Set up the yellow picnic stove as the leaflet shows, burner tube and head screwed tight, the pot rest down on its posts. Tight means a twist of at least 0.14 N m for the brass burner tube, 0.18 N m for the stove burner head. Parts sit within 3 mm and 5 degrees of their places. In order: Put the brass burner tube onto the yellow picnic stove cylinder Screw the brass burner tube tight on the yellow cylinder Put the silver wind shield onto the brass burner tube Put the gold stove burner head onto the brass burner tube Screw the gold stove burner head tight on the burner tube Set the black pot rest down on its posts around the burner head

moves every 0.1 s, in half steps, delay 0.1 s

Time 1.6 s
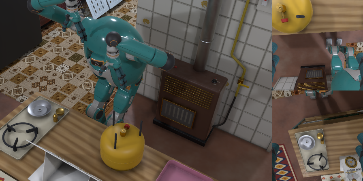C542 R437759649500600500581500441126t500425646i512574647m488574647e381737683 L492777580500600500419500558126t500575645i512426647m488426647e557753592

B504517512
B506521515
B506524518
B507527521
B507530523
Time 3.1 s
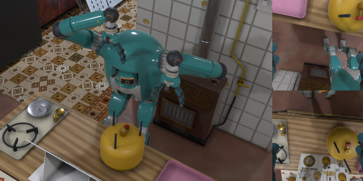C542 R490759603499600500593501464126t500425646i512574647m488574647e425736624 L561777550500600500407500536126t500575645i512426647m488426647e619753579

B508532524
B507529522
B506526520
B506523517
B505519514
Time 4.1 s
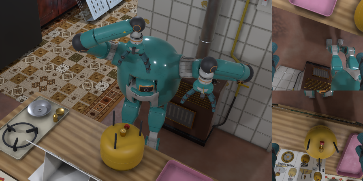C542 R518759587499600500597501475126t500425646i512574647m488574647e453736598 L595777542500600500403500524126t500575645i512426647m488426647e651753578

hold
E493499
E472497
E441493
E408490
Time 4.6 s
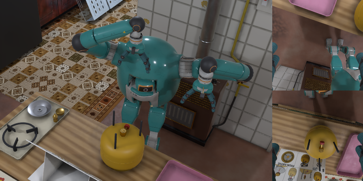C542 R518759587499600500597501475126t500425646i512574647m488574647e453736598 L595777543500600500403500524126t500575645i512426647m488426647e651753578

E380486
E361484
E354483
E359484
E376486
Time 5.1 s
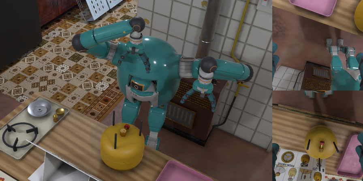C542 R518759587499600500597501475126t500425646i512574647m488574647e453736598 L595777543500600500403500524126t500575645i512426647m488426647e651753578

E404489
E440493
hold
hold
hold
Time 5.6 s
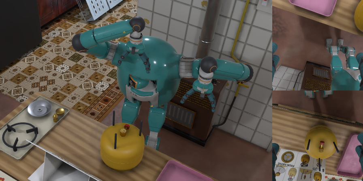C542 R518759587499600500597501475126t500425646i512574647m488574647e453736598 L595777543500600500403500524126t500575645i512426647m488426647e651753578

hold
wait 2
R483516502t500502500i500498500m500498500e475498516
R463534504t500511500i500489500m500489500e449496533
R447546509500498500500t500512500i500488500m500488500e433504540
R437554510t500510499i500489499m500489499e428520533
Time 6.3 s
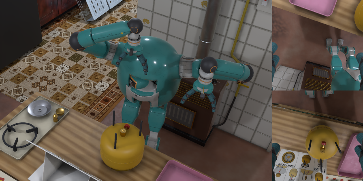C542 R514763587499600500597501475124t500429646i512570647m488570647e448736601 L595777543500600500403500524126t500575645i512426647m488426647e651754578

R425564510500496500500t500507499i500490499m500490499e420540531
R418568511t500506500i500489500m500489500
R412572512500496500500t500506500i500488500m500488500
R410570513500496500500t500506500i500487500m500487500
R407572514500496500500t500507500i500488500m500488500
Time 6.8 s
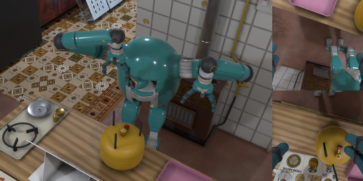C542 R494780590500600500598500478091t500443646i512551647m488551647e427747611 L595777543500600500403500524126t500575645i512426647m488426647e651754578

R405572513502496501500t500508500i500488500m500488500e430546582
R405570513502496501500t500509500i500488500m500488500e439542592
R405570513499496502500t500509500i500489500m500489500
R407570514499496502500t500509500i500495500m500495500
R407570514500496500500t500509500i500496500m500496500
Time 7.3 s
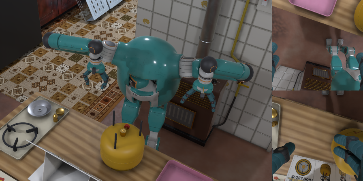C542 R469800594500600500598500482062t500454646i512533647m488533647e408760634 L595777543500600500403500524126t500575645i512426647m488426647e651753578

R405570513500496500500t500512500
R404570515499496502500t500502500i500497500m500497500
R406570516499494502500t500510498i500490498m500490498
R407570514499494502500t500502500i500499500m500499500
R405570513501496503500t500512498i500494499m500494499
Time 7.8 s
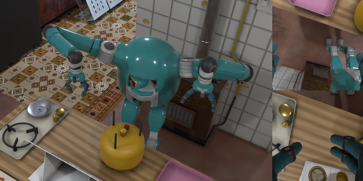C542 R443819598501600500599499486045t500466645i512528646m488528646e404764662 L595777543500600500403500524126t500575645i512426647m488426647e651753578

R407570514499496502500t500501501i500504501m500504501
R411566514499496502500
R417562513
R431556509499498502500
R442552509
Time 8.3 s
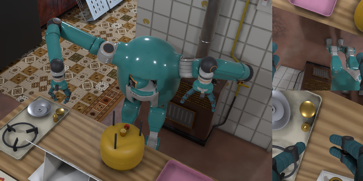C542 R419837601500600500599500490040t500471646i512528647m488528647e407763673 L595777543500600500403500524126t500575645i512426647m488426647e651753578

R459546507499498502500
R475538504
R490522501
R496508500500500500500
R500500500
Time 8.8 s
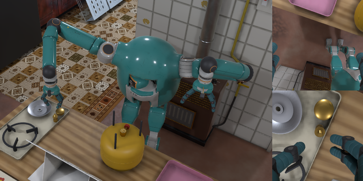C542 R409848603500600500600500491041t500470646i512529647m488529647e407763673 L595777543500600500403500524126t500575645i512426647m488426647e651753578

hold
hold
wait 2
R501498498
hold
hold
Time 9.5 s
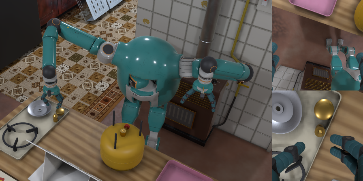C542 R410848603500600500600500491041t500470646i512529647m488529647e407763673 L595777543500600500403500524126t500575645i512426647m488426647e651753578

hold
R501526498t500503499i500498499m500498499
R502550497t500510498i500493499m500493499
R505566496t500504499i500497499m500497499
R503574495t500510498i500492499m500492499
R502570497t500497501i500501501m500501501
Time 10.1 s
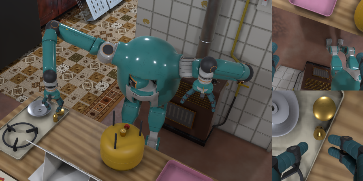C542 R410857602500600500600500491031t500476644i512524646m488524646e405765669 L595777543500600500403500524126t500575645i512426647m488426647e651753578

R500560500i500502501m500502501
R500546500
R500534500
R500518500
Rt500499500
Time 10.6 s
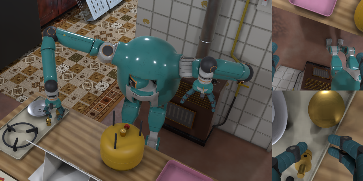C542 R410872602500600500600500491034t500474645i512525647m488525647e403771663 L595777543500600500403500524126t500575645i512426647m488426647e651753578

hold
hold
R500474500t500498500i500503500m500503500
R498448496
R486434485i500502500m500502500
R470442472
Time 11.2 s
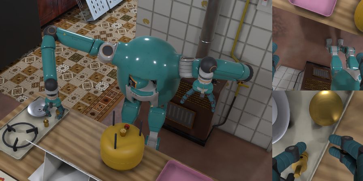C542 R410867601500600500600500491038t500472645i512527647m488527647e403769665 L595777543500600500403500524126t500575645i512426647m488426647e651753578

R453474457
R448514450
R463544463
R484556484
R497550498
